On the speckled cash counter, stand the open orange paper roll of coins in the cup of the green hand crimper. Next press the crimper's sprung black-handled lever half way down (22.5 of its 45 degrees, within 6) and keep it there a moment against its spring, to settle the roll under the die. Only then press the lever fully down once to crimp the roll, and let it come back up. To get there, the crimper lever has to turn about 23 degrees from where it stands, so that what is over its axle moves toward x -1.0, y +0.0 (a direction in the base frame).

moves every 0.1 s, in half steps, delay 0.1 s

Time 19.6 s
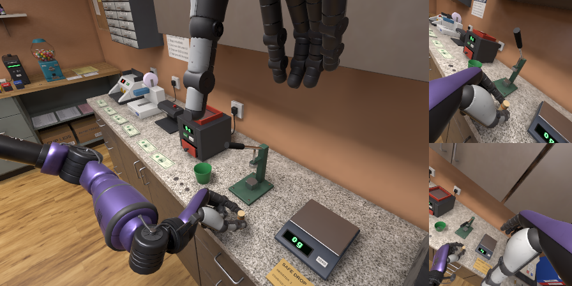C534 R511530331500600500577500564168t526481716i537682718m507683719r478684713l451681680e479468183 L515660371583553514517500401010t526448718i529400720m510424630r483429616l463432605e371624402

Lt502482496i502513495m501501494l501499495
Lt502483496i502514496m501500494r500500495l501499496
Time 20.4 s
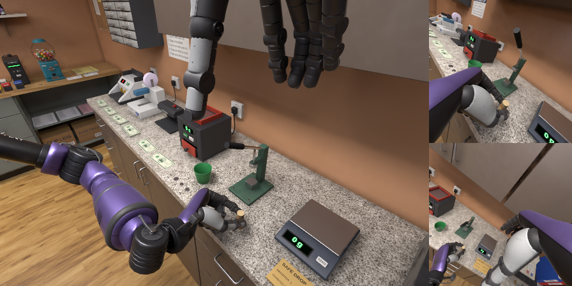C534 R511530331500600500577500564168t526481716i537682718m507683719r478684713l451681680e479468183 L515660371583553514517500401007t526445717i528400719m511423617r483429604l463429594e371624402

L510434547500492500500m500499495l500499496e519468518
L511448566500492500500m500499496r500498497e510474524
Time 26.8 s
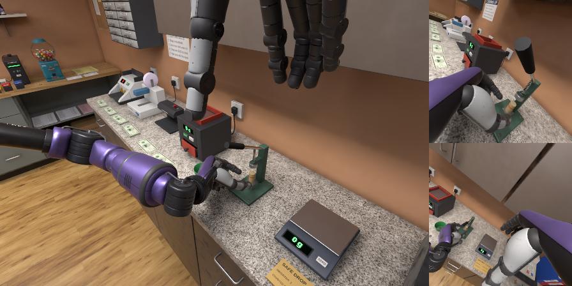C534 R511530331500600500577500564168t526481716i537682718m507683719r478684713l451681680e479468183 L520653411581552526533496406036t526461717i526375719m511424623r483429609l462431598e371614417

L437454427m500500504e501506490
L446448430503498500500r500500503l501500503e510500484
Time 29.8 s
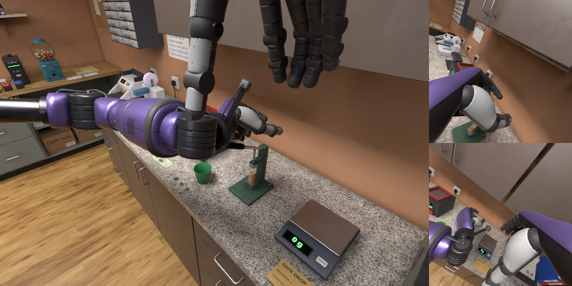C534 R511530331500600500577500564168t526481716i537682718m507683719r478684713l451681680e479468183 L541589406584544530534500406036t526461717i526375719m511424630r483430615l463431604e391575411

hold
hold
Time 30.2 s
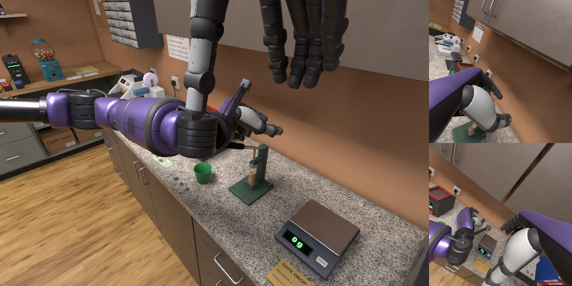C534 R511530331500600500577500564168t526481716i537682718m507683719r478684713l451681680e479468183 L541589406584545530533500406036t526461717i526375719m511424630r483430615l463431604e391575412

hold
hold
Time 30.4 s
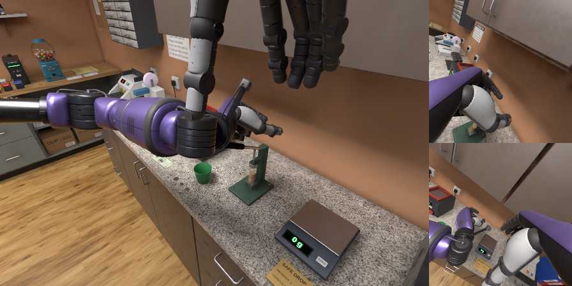C534 R511530331500600500577500564168t526481716i537682718m507683719r478684713l451681680e479468183 L541589406584545530533500406036t526461717i526375719m511424630r483430615l463431604e391575412

L487514490500500497500e501502499
L477534483e499502504
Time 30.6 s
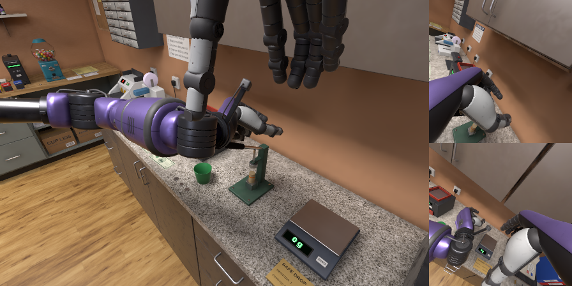C534 R511530331500600500577500564168t526481716i537682718m507683719r478684713l451681680e479468183 L540589406584545530533500406036t526461717i526375719m511424630r483430615l463431604e391575411

L472552478500498497500e494520500
L473558479e494532494
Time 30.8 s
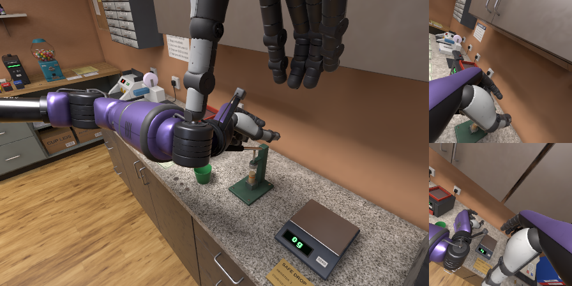C534 R511530331500600500577500564168t526481716i537682718m507683719r478684713l451681680e479468183 L538592404585544530533500406036t526461717i526375719m511424630r483430615l463431604e391574413

L477560480e494536492
L481556485
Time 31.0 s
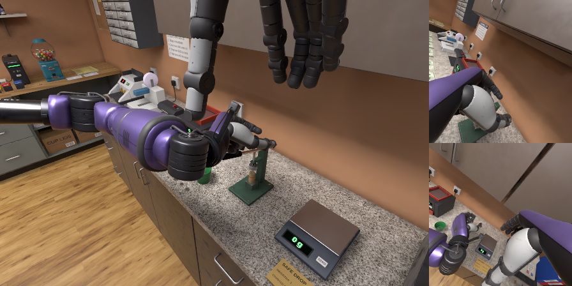C534 R511530331500600500577500564168t526481716i537682718m507683719r478684713l451681680e479468183 L536598402585543530534499406036t526461717i526375719m511424630r483430615l463431604e390577413

L486540489l500501500
L489528492e496532487
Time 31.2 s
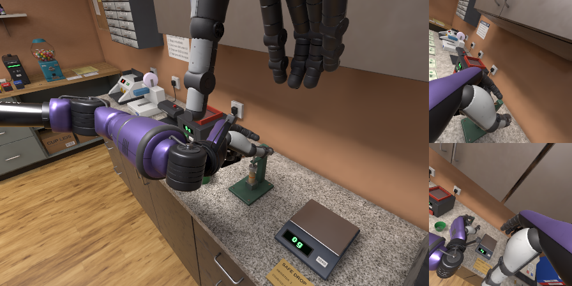C534 R511530331500600500577500564168t526481716i537682718m507683719r478684713l451681680e479468183 L534606400585543530534500406036t526461717i526375719m511424630r483430615l463431604e389581413

L494512494e498522487
Le500514489
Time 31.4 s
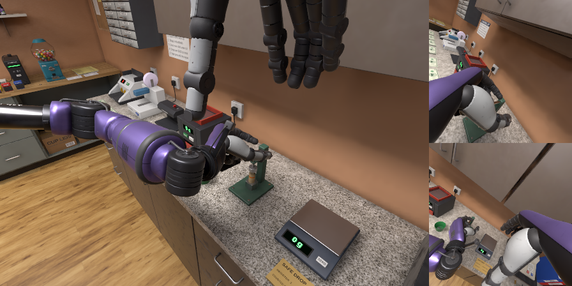C534 R511530331500600500577500564168t526481716i537682718m507683719r478684713l451681680e479468183 L533608400585543530534500406036t526461717i526375719m511424630r483430615l463432604e388584413

hold
Ll501500500
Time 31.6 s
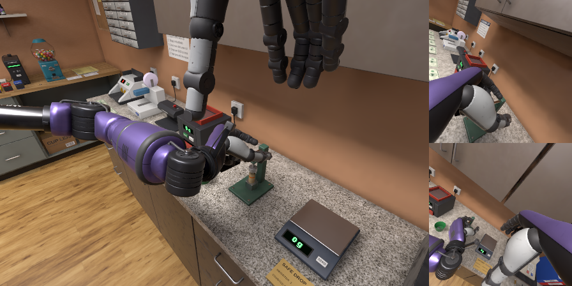C534 R511530331500600500577500564168t526481716i537682718m507683719r478684713l451681680e479468183 L533609400585544530534500406036t526461717i526375719m511424630r483430615l463432604e388585412

hold
hold
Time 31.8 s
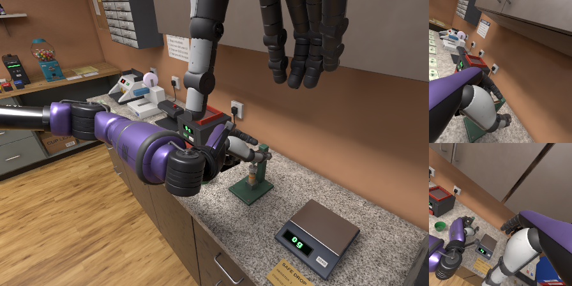C534 R511530331500600500577500564168t526481716i537682718m507683719r478684713l451681680e479468183 L533609400585544530534500406036t526461717i526375719m511424630r483430615l463432604e388585412

hold
hold
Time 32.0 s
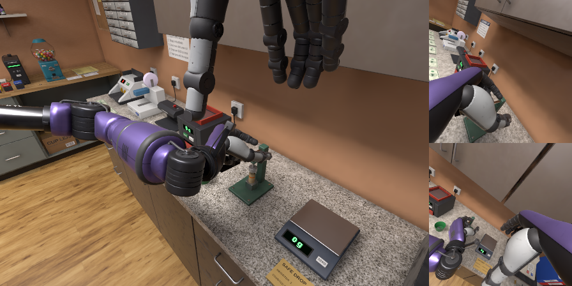C534 R511530331500600500577500564168t526481716i537682718m507683719r478684713l451681680e479468183 L533609400585544530533500406036t526461717i526375719m511424630r483430615l463432604e388585413

hold
hold
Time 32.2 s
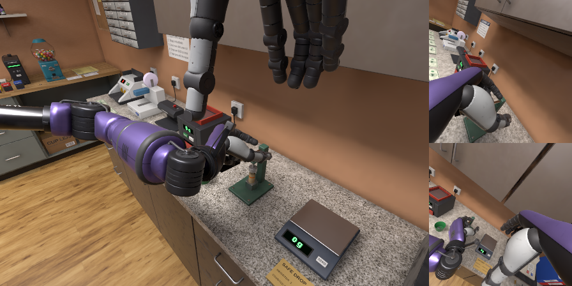C534 R511530331500600500577500564168t526481716i537682718m507683719r478684713l451681680e479468183 L533609400585544530533500406036t526461717i526375719m511424630r483430615l463432604e388585413

hold
hold
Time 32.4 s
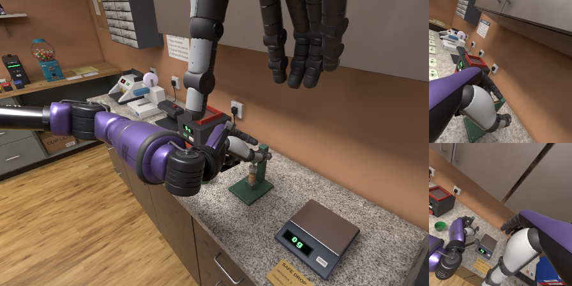C534 R511530331500600500577500564168t526481716i537682718m507683719r478684713l451681680e479468183 L533609400585544530533500406036t526461717i526375719m511424630r483430615l463432604e388585413

hold
Ll499500500
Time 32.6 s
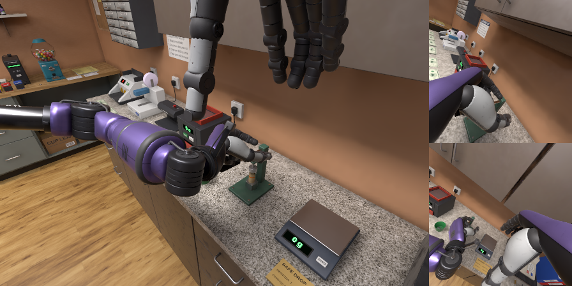C534 R511530331500600500577500564168t526481716i537682718m507683719r478684713l451681680e479468183 L533609400585544530533500406036t526461717i526375719m511424630r483430615l463432604e388585413

hold
hold
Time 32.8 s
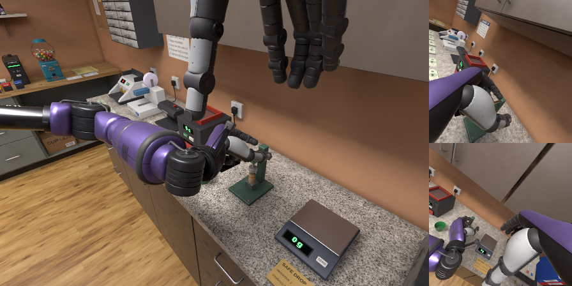C534 R511530331500600500577500564168t526481716i537682718m507683719r478684713l451681680e479468183 L533609400585544530533500406036t526461717i526375719m511424630r483430615l463432604e388585413

L497498497
hold
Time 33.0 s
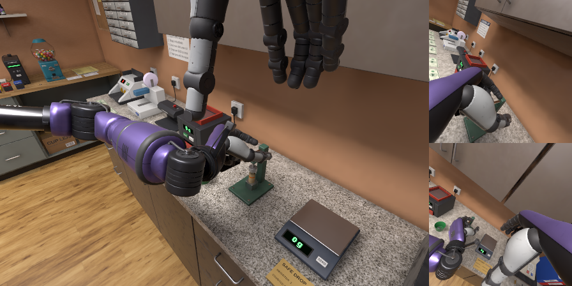C534 R511530331500600500577500564168t526481716i537682718m507683719r478684713l451681680e479468183 L533609400585544530534500406036t526461717i526375719m511424630r483430615l462432604e388585412

Ll501500501
hold
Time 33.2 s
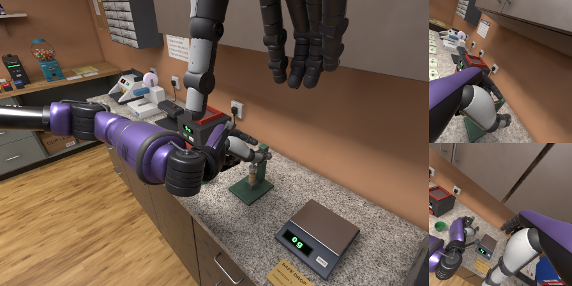C534 R511530331500600500577500564168t526481716i537682718m507683719r478684713l451681680e479468183 L533609400584544530534500406036t526461717i526375719m511424630r483430615l462432604e388585412

hold
hold
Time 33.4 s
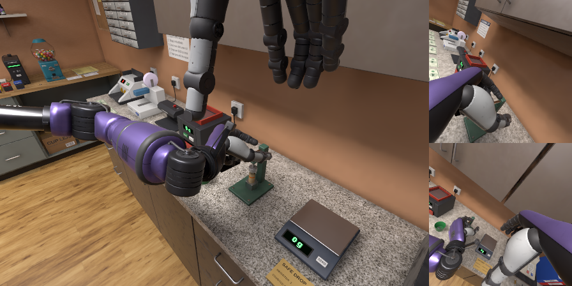C534 R511530331500600500577500564168t526481716i537682718m507683719r478684713l451681680e479468183 L533609400585544530534500406036t526461717i526375719m511424630r483430616l463432605e388585412

L494522494
L490546493l500500499
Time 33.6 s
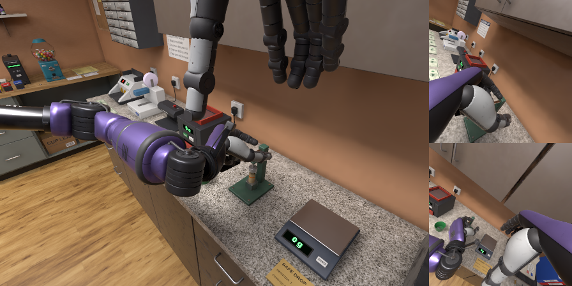C534 R511530331500600500577500564168t526481716i537682718m507683719r478684713l451681680e479468183 L533609400585544530534500406036t526461717i526375719m511424630r483430616l463432605e388585412

L490556493501500496500
L494550494e496528487
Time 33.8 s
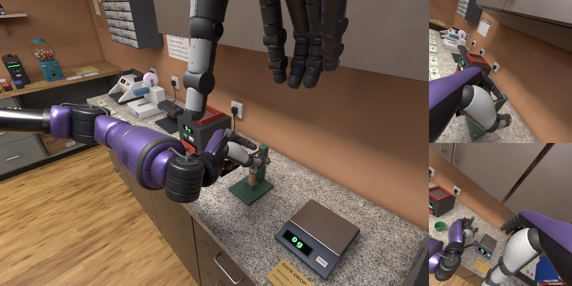C534 R511530331500600500577500564168t526481716i537682718m507683719r478684713l451681680e479468183 L532615399584544530534500406036t526461717i526375719m511424630r483430616l463432604e388588412

L496542496
L497534497
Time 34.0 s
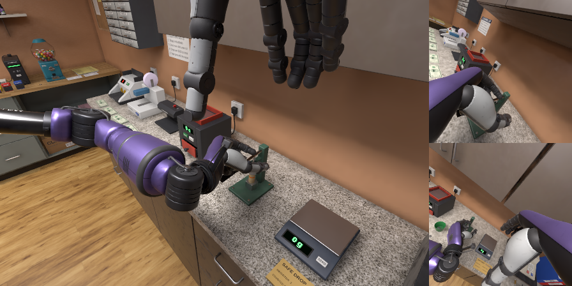C534 R511530331500600500577500564168t526481716i537682718m507683719r478684713l451681680e479468183 L532620399585543530533500406036t526461717i526375719m511424630r483430615l463432604e387590412

L500536497
L503542500l499500501
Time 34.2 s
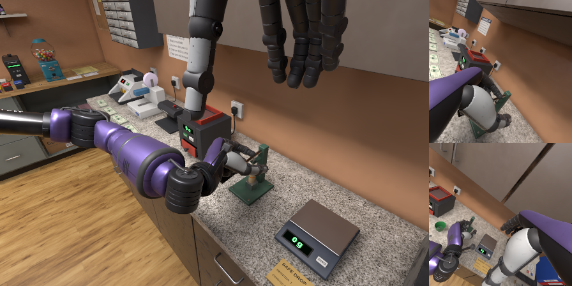C534 R510530331500600500577500564168t526481716i537682718m507683719r478684713l451681680e479468184 L531621399584545530533501406036t526461717i526375719m511424630r483430615l464432604e386591411

L504538501
L503522500
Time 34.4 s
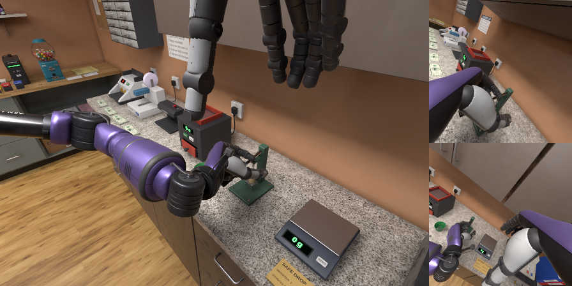C534 R510530331500600500577500564168t526481716i537682718m507683719r478684713l451681680e479468183 L532626399584546530533501406036t526461717i526375719m511424630r483430615l463432604e386593410

L500512497500498494500
L501516499
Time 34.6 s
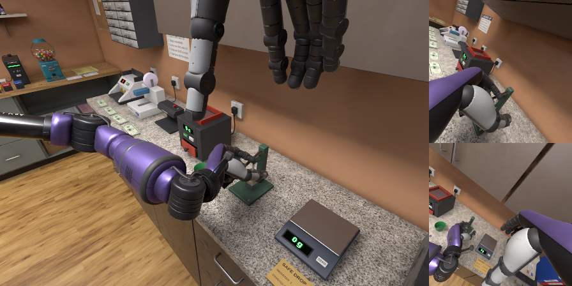C534 R511530331500600500577500564168t526481716i537682718m507683719r478684713l451681680e479468184 L532628399584545530533501406036t526461717i526375719m511424630r483430615l463432604e386595410

hold
hold
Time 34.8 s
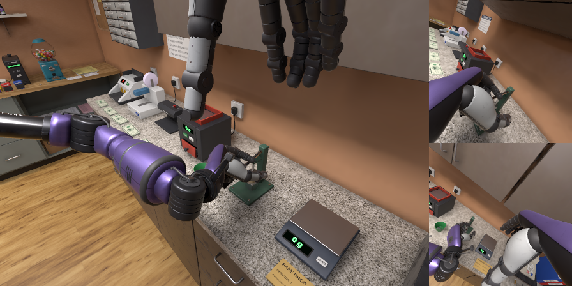C534 R510530331500600500577500564168t526481716i537682718m507683719r478684713l451681680e479468183 L532628399584546530533501406036t526461717i526375719m511424630r483430615l464431604e386595409

hold
hold
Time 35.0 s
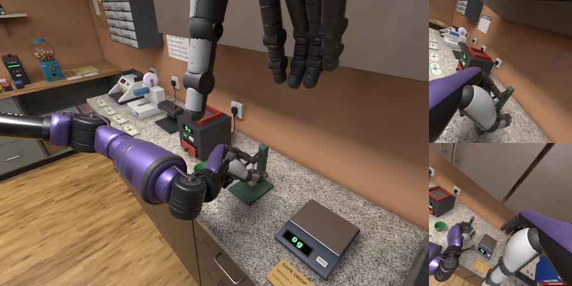C534 R510530331500600500577500564168t526481716i537682718m507683719r478684713l451681680e479468183 L532629399583547530533502406036t526461717i526375719m511424630r483430615l464432604e386595409

L499492499l499500501e503502494
L497472497e504492499
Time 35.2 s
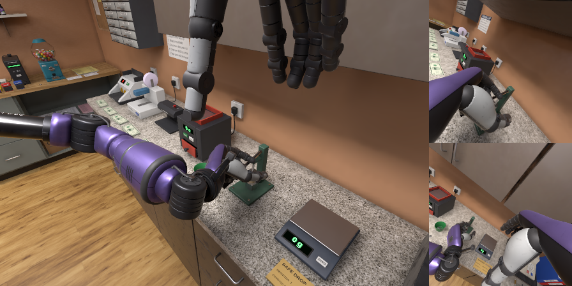C534 R510530331500600500577500564168t526481716i537682718m507683719r478684713l451681680e479468184 L532629399583547530533502406036t526461717i526375719m511424630r483430615l464431604e386595409

L497444497e506482500
L499422499e509472503
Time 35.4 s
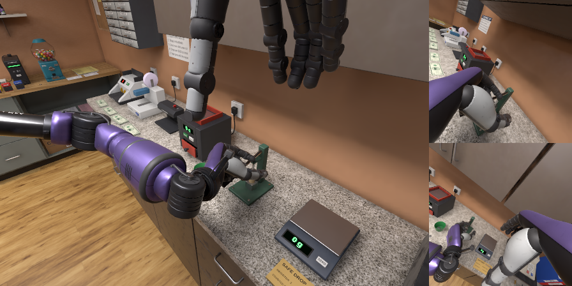C534 R511530331500600500577500564168t526481716i537682718m507683719r478684713l451681680e479468183 L532626399584546530533501406036t526461717i526375719m511424630r483430616l463431605e386593410

L504412504e513466501
L511414508e513466498
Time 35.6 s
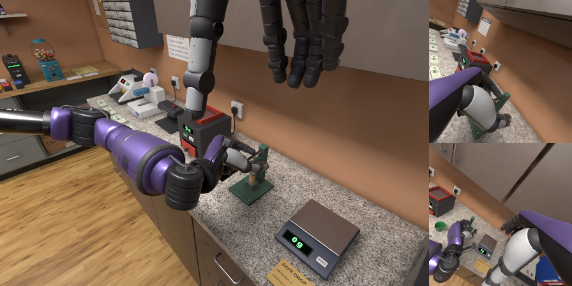C534 R510530331500600500577500564168t526481716i537682718m507683719r478684713l451681680e479468184 L531616399584545530534500406036t526461717i526375719m511424630r483430616l463431605e387590412

L520414514e514460497
L523414517l500501500e514460494
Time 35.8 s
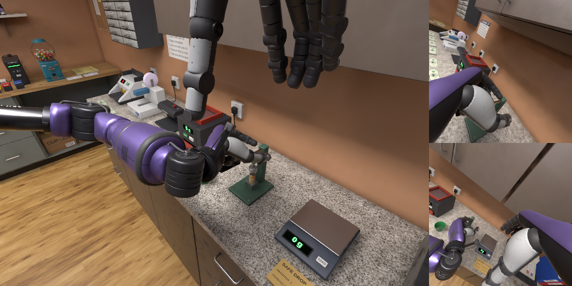C534 R511530331500600500577500564168t526481716i537682718m507683719r478684713l451681680e479468183 L533607400584545530534500406036t526461717i526375719m511424630r483430616l462431605e388585412

L526418522e514460494
L526422522l501500499e513462493
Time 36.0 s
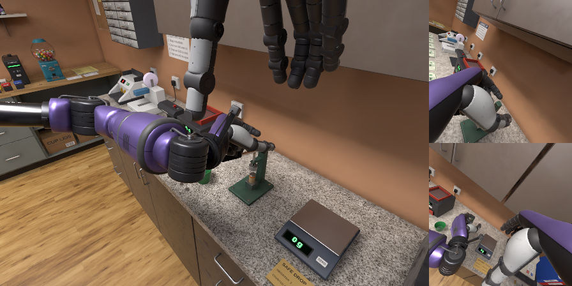C534 R511530331500600500577500564168t526481716i537682718m507683719r478684713l451681680e479468184 L536599402584545530534500406036t526461717i526375719m511424630r483430616l462432605e390580412

L513416513l501500499e513440501
L496402499e511426506
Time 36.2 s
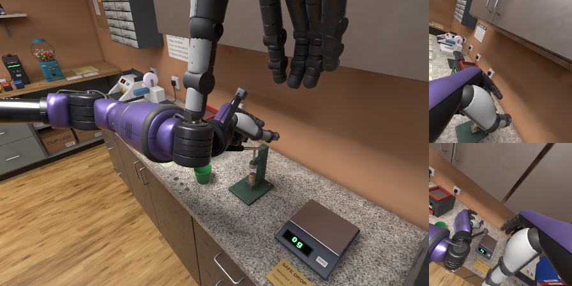C534 R511530331500600500577500564168t526481716i537682718m507683719r478684713l451681680e479468184 L538593404584545530534500406036t526461717i526375719m511424630r483430615l463432605e391575412

L476396482e507430507
L463400469e503420511
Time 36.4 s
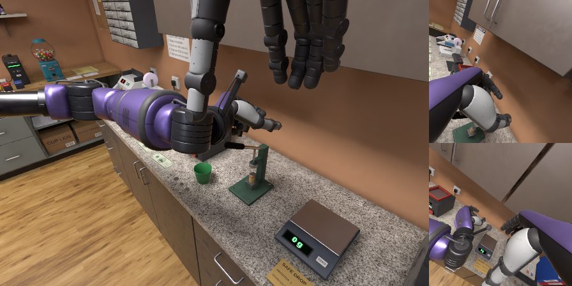C534 R511531331500600500577500564168t526481716i537682718m507683719r478684713l451681680e479468184 L538583405585543531534500406036t526461717i526375719m511424630r483430615l463432604e392567414

L453412462e504434504
L450416459e503436500
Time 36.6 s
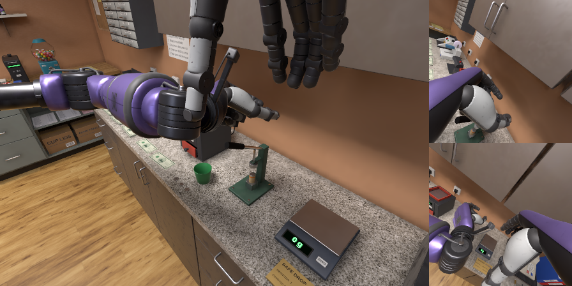C534 R510530331500600500577500564168t526481716i537682718m507683719r478684713l451681680e479468184 L533570401585542530534500406036t526461717i526375719m511424630r483430615l463432604e392559416

L449422452e500428500
Re513504530 L447430454e500432497
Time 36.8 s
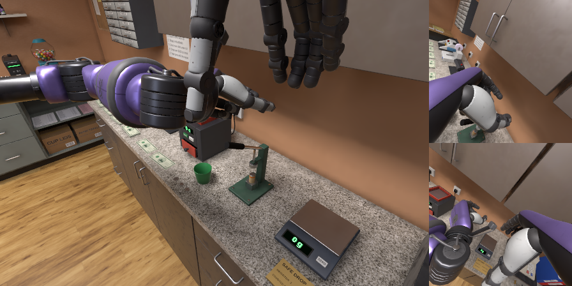C534 R511530331500600500577500564168t526481716i537682718m507683719r478684713l451681680e479468183 L528562396586542530534500406036t526461717i526375719m511424630r483430615l463432604e391551417

L464458468e501460493
Re512498528 L487480487
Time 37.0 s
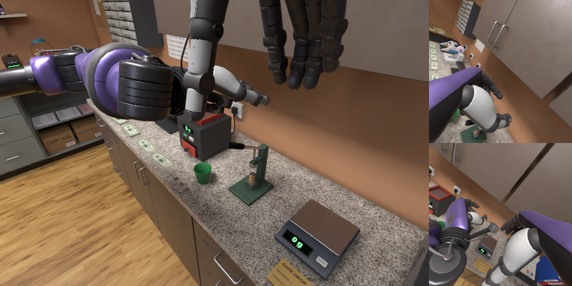C534 R511531331500600500577500564168t526481716i537682718m507683719r478684713l451681680e479468184 L524557393586542530534500406036t526461717i526375719m511424630r483430615l463432604e391543417

hold
hold
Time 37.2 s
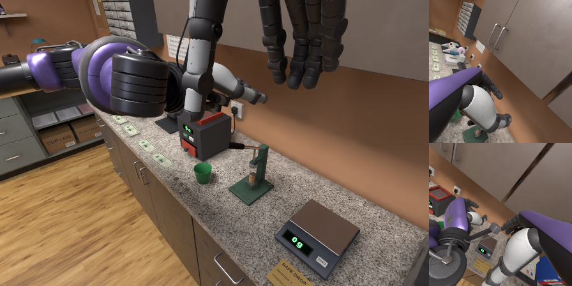C534 R510530331500600500577500564168t526481716i537682718m507683719r478684713l451681680e479469184 L522555391585543531534500406036t526461717i526375719m511424630r483430615l463432604e391540417

hold
hold
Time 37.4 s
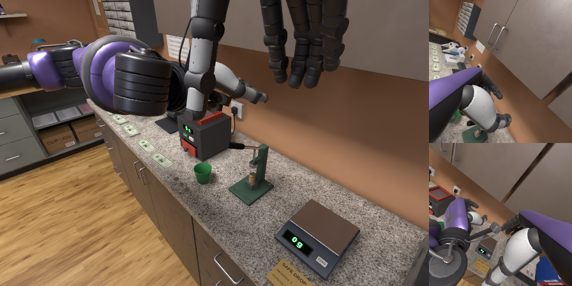C534 R511530331500600500577500564168t526481716i537682718m507683719r478684713l451681680e479468184 L522555392585543531534500406036t526461717i526375719m511424630r483430615l463432604e391540417

hold
L499498499
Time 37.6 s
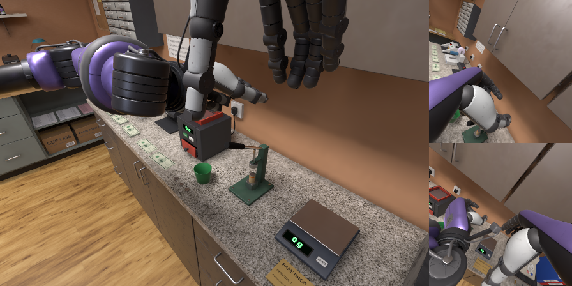C534 R511530331500600500577500564168t526481716i537682718m507683719r478684713l451681680e479468184 L522555391585543531534500406036t526461717i526375719m511424630r483430615l463432604e391540417

hold
hold
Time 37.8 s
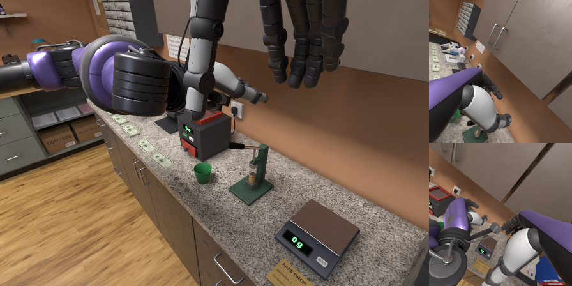C534 R511530331500600500577500564168t526481716i537682718m507683719r478684713l451681680e479468183 L522555391585543531534500406036t526461717i526375719m511424630r483430615l463432604e391540417

hold
hold
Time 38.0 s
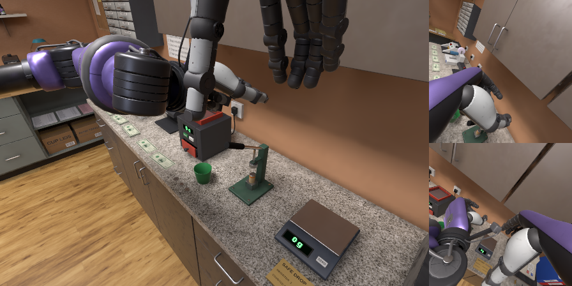C534 R511530331500600500577500564168t526481716i537682718m507683719r478684713l451681680e479468183 L522555391585543531534500406036t526461717i526375719m511424630r483430615l463432604e391540417

hold
hold
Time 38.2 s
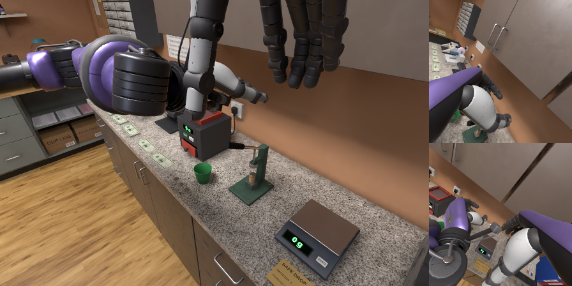C534 R511530331500600500577500564168t526481716i537682718m507683719r478684713l451681680e479468183 L522555391585543531534500406036t526461717i526375719m511424630r483430615l463432604e391540417

hold
hold
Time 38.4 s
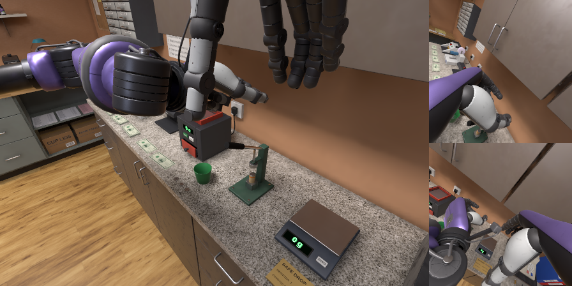C534 R511530331500600500577500564168t526481716i537682718m507683719r478684713l451681680e479468183 L522555391585543531534500406036t526461717i526375719m511424630r483430615l463432604e391540417

hold
hold
